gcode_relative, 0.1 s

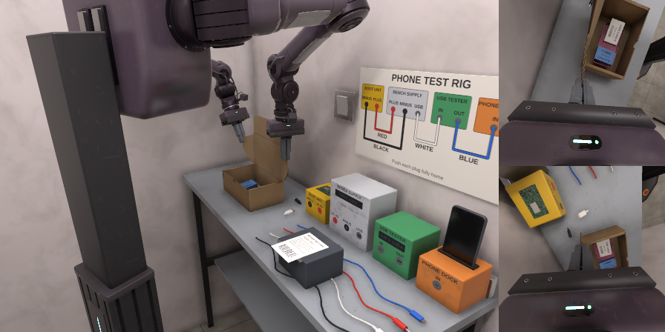R 473 -57 184, 0 0 -100, -82 57 0, 2. L 577 230 171, -4 -43 -90, -99 10 0, 2. Base. Camera -369 -681 546, 69 64 -35, 67 -74 -5

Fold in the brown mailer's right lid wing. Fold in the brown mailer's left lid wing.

T1 G91 G1 X-4.4 Y4.2 Z-0.1 A-0.1 B-0.4 C-4.9 S0.0
T2 G91 G1 X-6.8 Y0.0 Z0.3 A0.0 B-0.4 C5.3 S0.0
